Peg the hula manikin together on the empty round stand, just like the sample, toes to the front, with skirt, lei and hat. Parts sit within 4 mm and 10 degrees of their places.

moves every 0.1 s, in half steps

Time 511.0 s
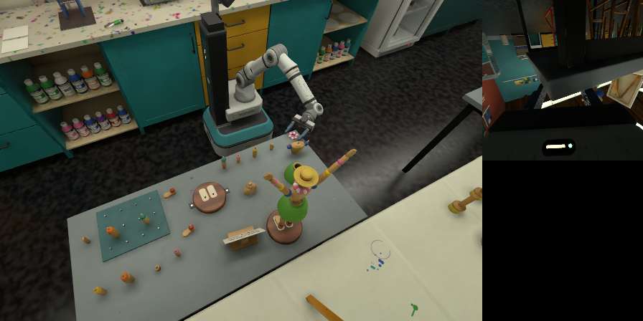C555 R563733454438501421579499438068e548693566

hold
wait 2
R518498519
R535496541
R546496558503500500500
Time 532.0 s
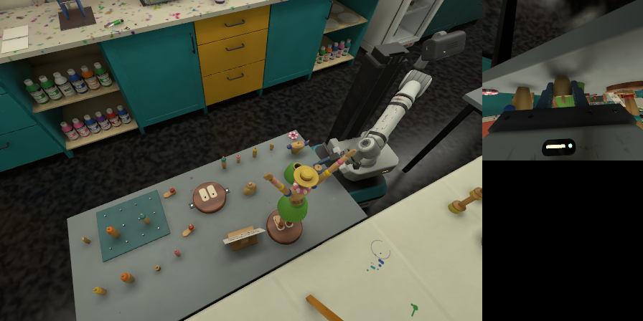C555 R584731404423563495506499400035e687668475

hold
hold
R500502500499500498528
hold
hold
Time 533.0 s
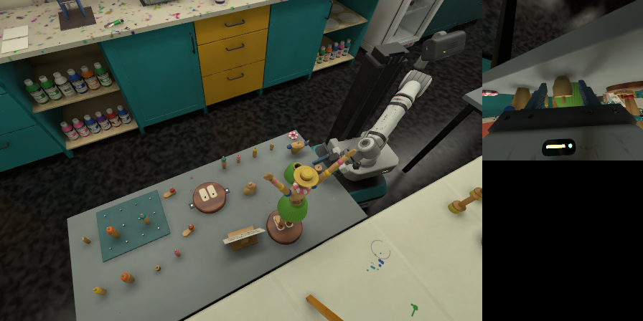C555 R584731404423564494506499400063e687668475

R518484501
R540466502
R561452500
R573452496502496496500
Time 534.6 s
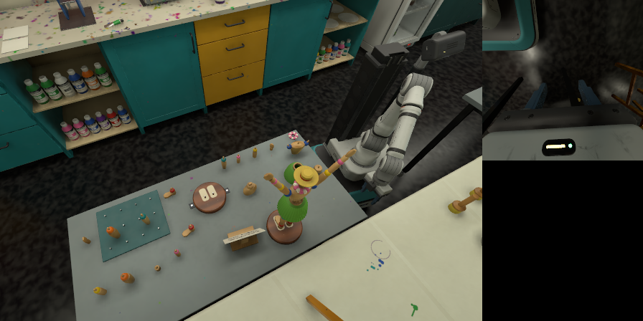C555 R651761385499599488537489408063e686668469

R582602497510510441500
R579604497510516439500
R575600495512524440500
R571598490512530440500
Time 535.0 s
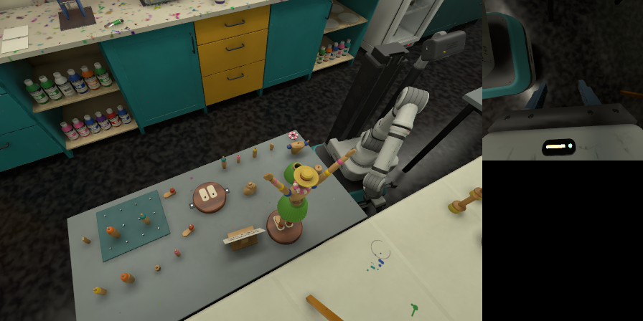C555 R669783384540591494522484404063e676673450

R563594484511536443500
R554592475512542447500
R545594467512546450500
R537598456513548455500
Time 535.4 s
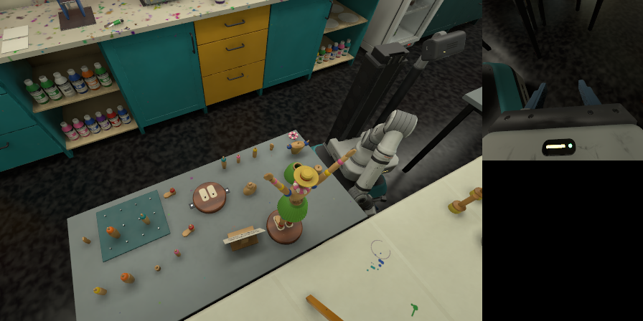C555 R682803380571569485490490401063e662686428

R528602448512550460500
R521606443511548466500
R515610438509544475500
R512610437508542481500
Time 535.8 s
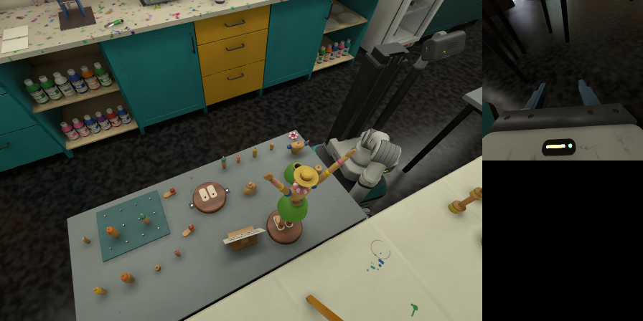C555 R689828366579548462453507412063e652709406

R510610439506538488500
R512612437504534492500
R516612436502532496500
R519612437499528498500
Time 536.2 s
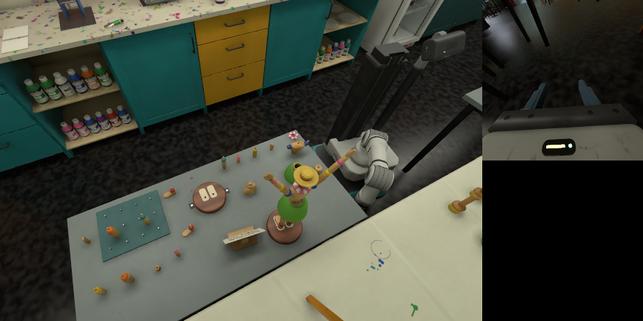C555 R692849354572544446435514425063e654733392

R525608437497524502500
R530606438495522504500
R539604439492522506500
R544600440491520507500
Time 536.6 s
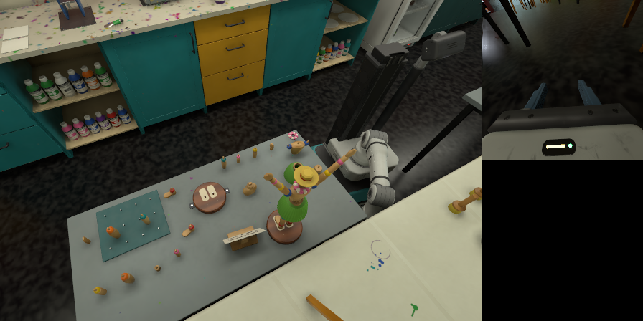C555 R699874338560542432422510438063e665757382

R550592443488516507500
R552582449488514507500
R547564463489512506500
R536544474492508503500
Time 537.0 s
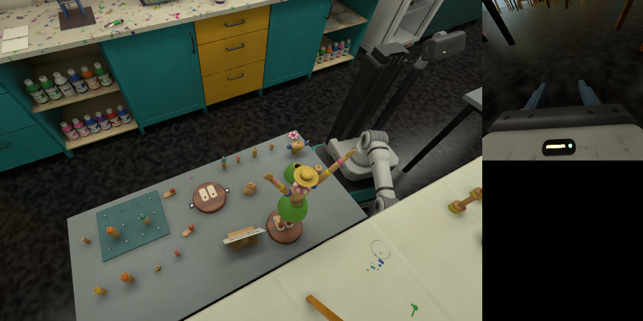C555 R710891327551538423416502445063e681776379

R519524488495506504500
hold
R500502500
hold
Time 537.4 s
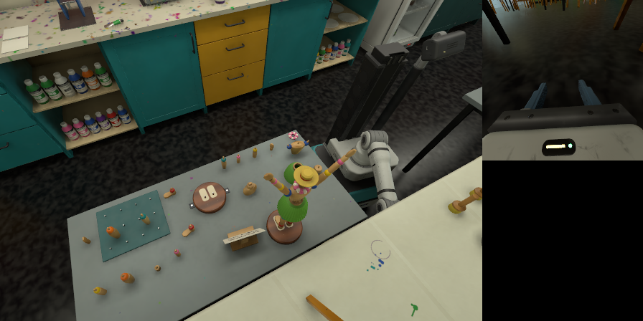C555 R713894326549537421415500447063e685779379

R494500499
B497500506
B492500512
B486500520
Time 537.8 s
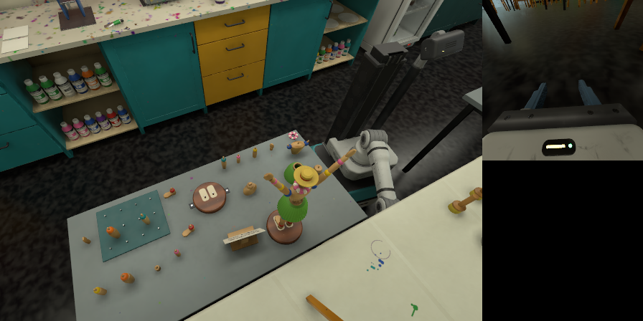C555 R712894327549537421415500447063e684779381

R501500502 B480500530
B474500540
R501500502 B468500550
R503498500 B463500561
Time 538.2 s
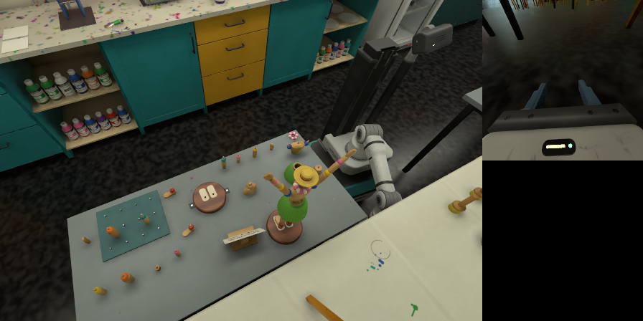C555 R720894342555537425420500441063e687779391

B458500572
R503500500 B453499583
B448498593
B444497602
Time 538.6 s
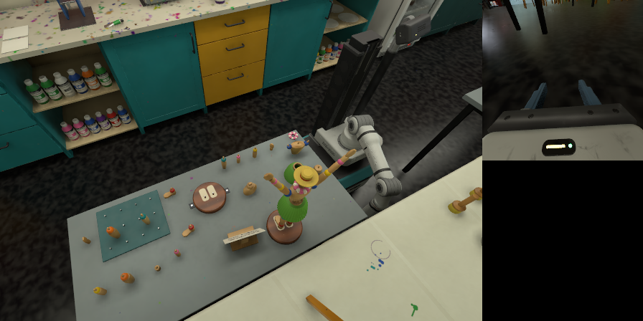C555 R731894364564537433427500431063e693779410

B441497609
R501500502 B438496617
B435496621
B433495627
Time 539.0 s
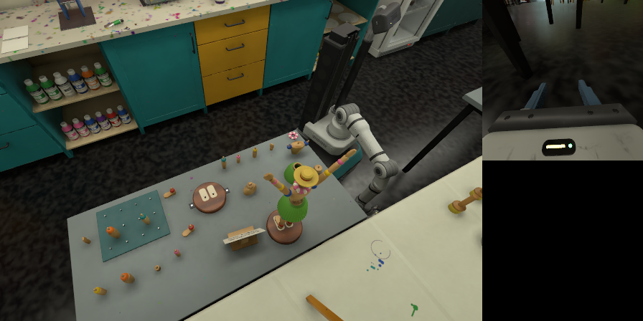C555 R746894400576537447443500418063e699779438

R502498499500498500500 B432495630
B431494635
R500500500 B430493638
B429493637
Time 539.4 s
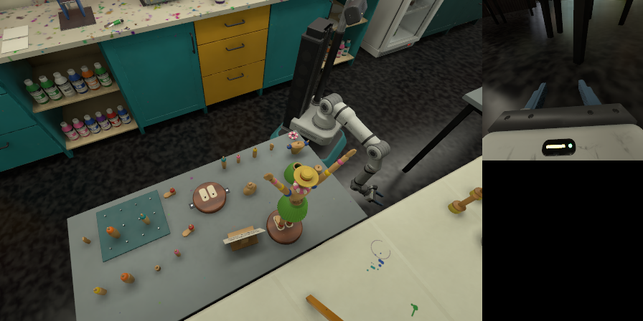C555 R754894451588537470468500405063e699779470

B429493639
B430492637
B432493635
B434492634
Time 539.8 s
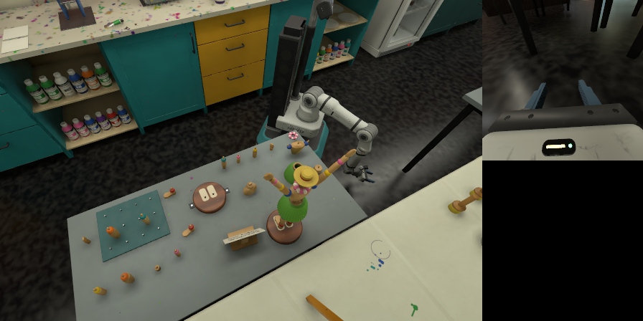C555 R751894498593537493493500400063e692779503

B435491631
B438491628
B441492621
B444492613
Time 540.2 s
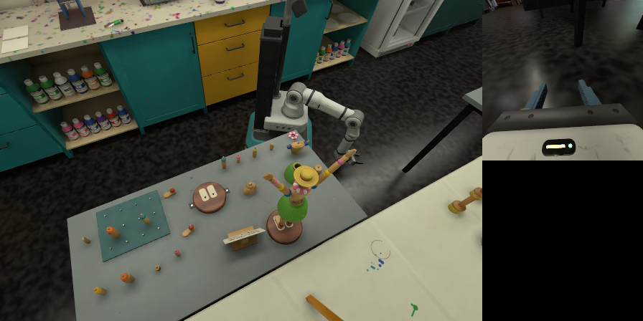C555 R739894540592537515516500401063e680779532

B446493607
R499500498 B450493600
B455494593
B461495583
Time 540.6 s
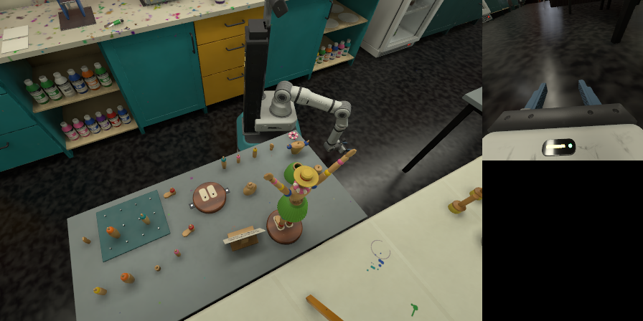C555 R722894570587537532534499406063e666779552

R500500497 B466496573
B472496564
R500500497500502500500 B477497555
B482498544
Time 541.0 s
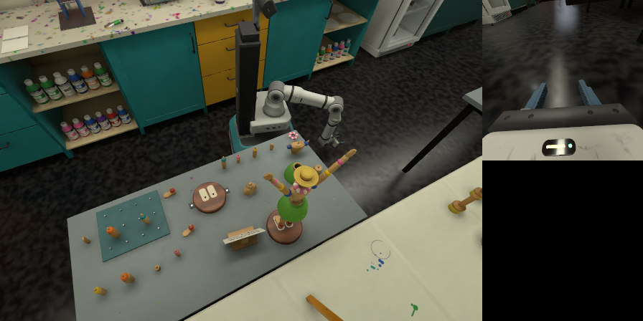C555 R712894587583537541544500410063e657779564

B488499532
R499500498 B494499523
R500500497 B495499516
R500500497 B490500511
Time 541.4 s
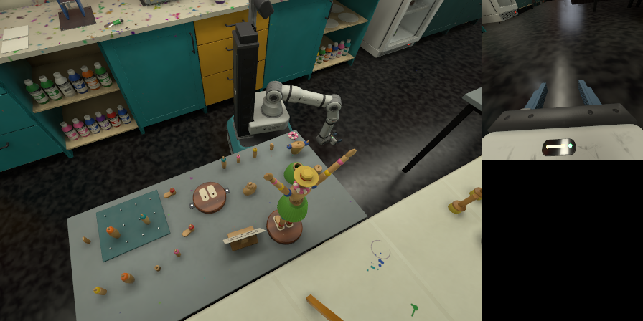C555 R708894593582537544548499412063e654779568

B483500509
B475500509
B469500510
B463500512
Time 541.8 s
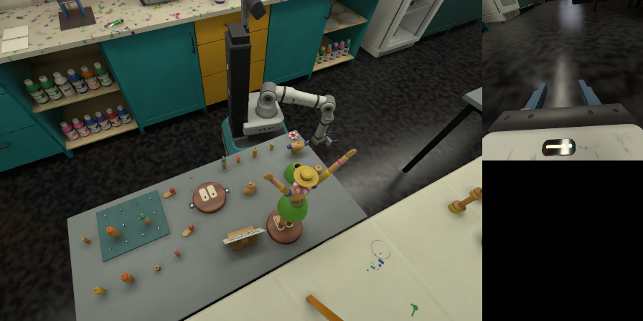C555 R697894590581537544548500412063e644779566

B456499514
B450499515
B445499515
B441499516
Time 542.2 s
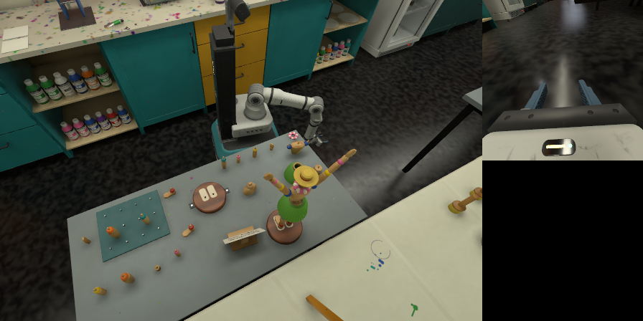C555 R675894587581537546549500413063e623779562

B437499516
B433499517
B431498518
B429498519
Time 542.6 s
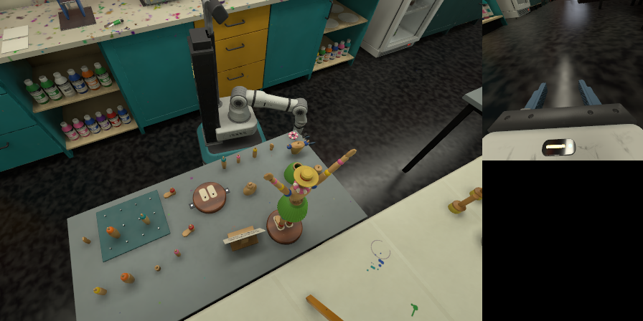C555 R646894584580537548552499414063e596779557

B428498517
B428498516
B428498517
B429498516
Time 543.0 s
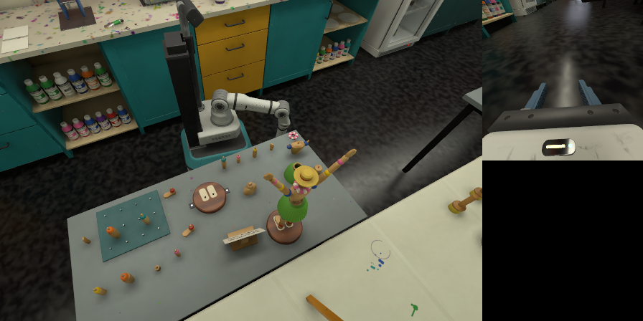C555 R615894579578537550554500416063e566779551

B431498515
B434498515
B437498514
B441498513
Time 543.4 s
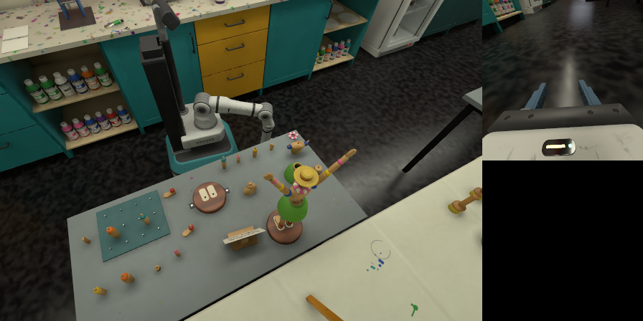C555 R591894575577537552556499417063e539779545

B446498511
B452499510
B457499508
B463499508
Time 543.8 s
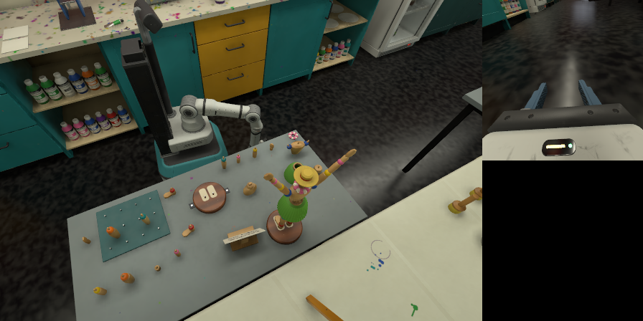C555 R570894571576537553557500418063e518779541

B469499507
B476499505
B483500504
B491500503
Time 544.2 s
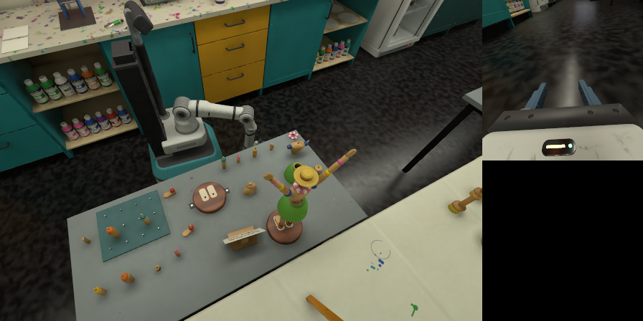C555 R560894569576537554558499419063e508779538

hold
hold
hold
B497500500
